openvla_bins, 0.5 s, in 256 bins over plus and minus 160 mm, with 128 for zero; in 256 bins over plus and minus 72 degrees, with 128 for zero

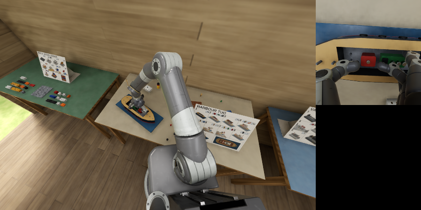R -162 40 1016, 0 57 82, -78 -51 36, 41, tips 0 -32 158, 30 95 176, 0 32 161, -30 94 177. Base. Camera 926, 0 -57 -82

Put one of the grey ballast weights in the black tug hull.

128 113 106 128 128 128 69 128 128 128 128 141 122 128 128 128 128 142 121 128 128 128
